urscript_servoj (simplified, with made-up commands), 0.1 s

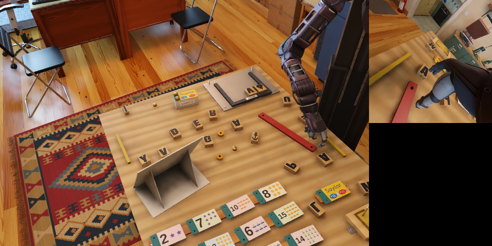R joints 15 33 -23 96 51 -63 -29, 471 -159 78, 2 -3 -100, 67 74 -1, 74, tips 12 -4 105, 20 83 105, 6 83 105, -8 34 55, -18 32 49. Torso joints 851. Base. Camera 1416 -252 1005, -65 -31 -70, -37 92 -7
servoj([0.2610, 0.5702, -0.4076, 1.6683, 0.8834, -1.0955, -0.4975])
rq_move(21)
set_thumb([0.012, -0.004, 0.105])
set_index([0.020, 0.083, 0.105])
set_middle([0.006, 0.083, 0.105])
set_ring([-0.008, 0.034, 0.055])
set_little([-0.018, 0.032, 0.049])
set_torso([0.851])
set_base([0.000, 0.000, 0.0000])

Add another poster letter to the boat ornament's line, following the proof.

servoj([0.3772, 0.4483, -0.4703, 1.4978, 0.8468, -1.0740, -0.5208])
